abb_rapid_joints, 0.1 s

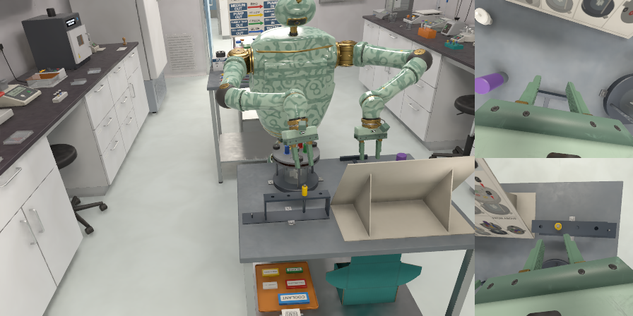R joints 88 17 -78 75 90 -94 73, 639 -59 192, 39 10 -91, 23 -97 0, 38. L joints 103 49 -114 112 95 -78 90, 485 230 109, 20 1 -98, 0 -100 -1, 50. Torso joints 309. Base. Camera 1685 -284 821, -87 0 -49, 4 100 -7
T_ROB_R: MoveAbsJ [88.0,16.5,-78.2,74.9,89.9,-93.7,72.5], vmax, fine, tool0;
T_ROB_R: g_MoveTo 38.3;
T_ROB_L: MoveAbsJ [102.7,48.7,-113.7,112.4,94.8,-77.5,90.5], vmax, fine, tool0;
T_ROB_L: g_MoveTo 49.8;
Set_torso [309.5];
Set_base [0.0,0.0,0.0];

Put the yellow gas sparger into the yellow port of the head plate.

T_ROB_R: MoveAbsJ [85.8,13.8,-76.4,65.2,85.6,-86.5,60.4], vmax, fine, tool0;
Set_base [0.0,-0.1,0.0];
